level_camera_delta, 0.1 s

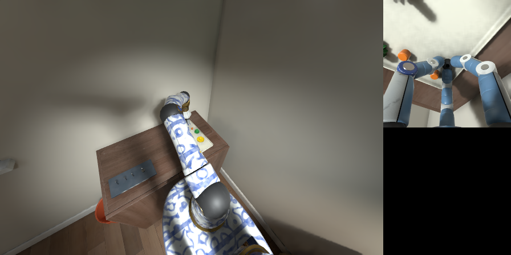R -48 735 688, 0 100 0, -58 0 81, 13, tips 0 -14 146, 13 8 146, -13 7 146. Base. Camera 754, 0 75 66, 100 0 0

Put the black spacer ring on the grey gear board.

R495478494500500500487t500504499i495497498m505497498 B500500500
